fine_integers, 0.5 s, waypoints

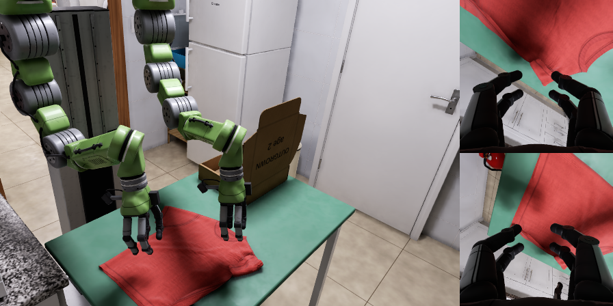R 528 -167 133, 27 -2 -96, -53 83 -17, 46, tips 18 -31 147, 18 31 147, -18 31 147, -18 -31 147. L 646 28 132, 24 -8 -97, -52 83 -20, 46, tips 19 31 147, 18 -31 147, -18 -31 147, -18 31 147. Base. Camera 1079 -525 747, -57 67 -48, 73 68 7
52776,-16666,13263,-8355,27540,-1395,4608,1841,-3118,14676,1842,3090,14681,-1842,3097,14664,-1843,-3092,14680,64562,2840,13191,-8373,27969,-2149,4643,1858,3136,14652,1842,-3107,14663,-1842,-3105,14658,-1842,3078,14678,0,0,0

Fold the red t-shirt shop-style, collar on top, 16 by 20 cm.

36200,-10491,14125,80,28931,-27,4590,1841,-3126,14674,1842,3120,14674,-1842,3107,14658,-1842,-3101,14674,57606,-1569,14086,55,30517,-105,4670,1857,3089,14638,1842,-3097,14620,-1842,-3112,14619,-1842,3074,14640,1,-1,0
